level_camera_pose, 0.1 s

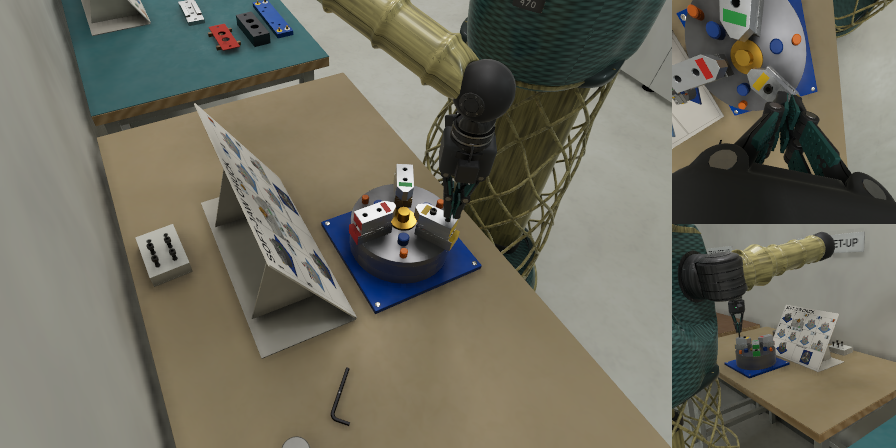R 213 637 596, 0 100 0, 99 0 -14, 3. Base. Camera 832, 1 76 65, 100 -1 0
R553659399500600500599500486003 B500500500

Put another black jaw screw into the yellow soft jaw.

R554661399500600500599500486000
